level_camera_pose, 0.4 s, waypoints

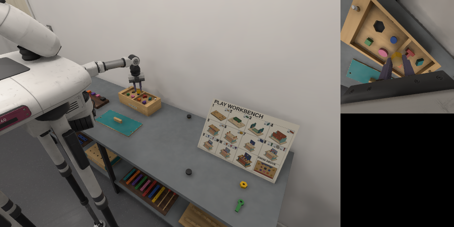R -257 694 1214, 1 100 -1, 97 0 26, 27. Base. Camera 1651, -2 61 80, 100 3 0
R436674554501600499597500526027 B500500500

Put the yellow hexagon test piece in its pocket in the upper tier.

R424676570500600500594500534017
